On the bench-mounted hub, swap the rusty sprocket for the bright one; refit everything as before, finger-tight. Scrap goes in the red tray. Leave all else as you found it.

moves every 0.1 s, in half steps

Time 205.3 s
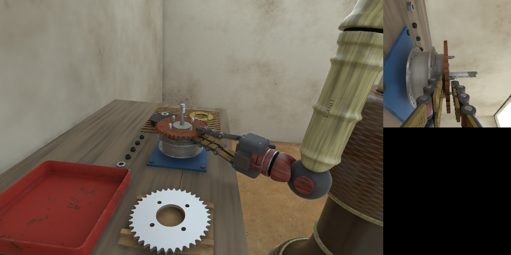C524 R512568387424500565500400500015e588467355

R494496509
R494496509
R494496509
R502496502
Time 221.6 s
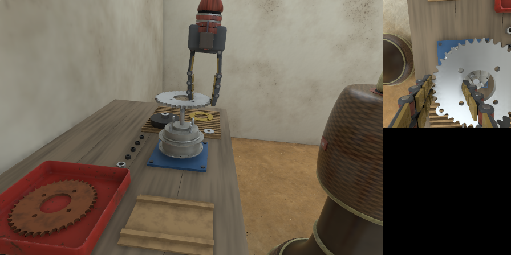C524 R511544399500600500401500511050e588402397

R502536500
R504534501
R502532502
R502528502
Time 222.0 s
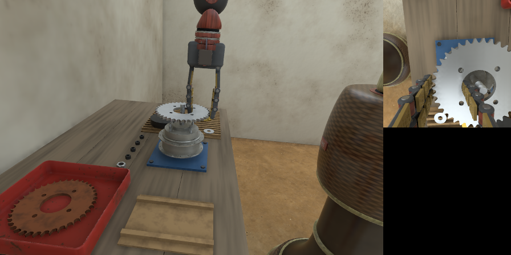C524 R511553398500600500401500511050e583407398

R502514500
Re490498500
hold
R504490501501500506500
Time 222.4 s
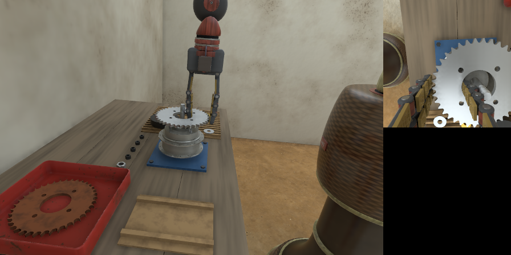C524 R511556398499600500401499511050e582408397

hold
R502492502
hold
R500494502
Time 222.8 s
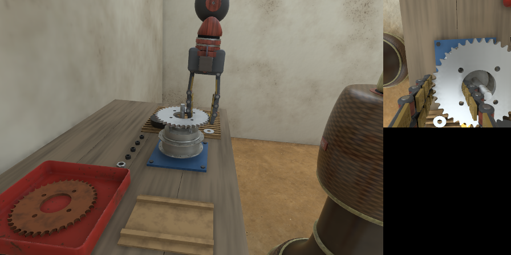C524 R511556398498600500401498511050e582407397

R500496502500498502500
R500500502
R500500502
R500500502498500502500
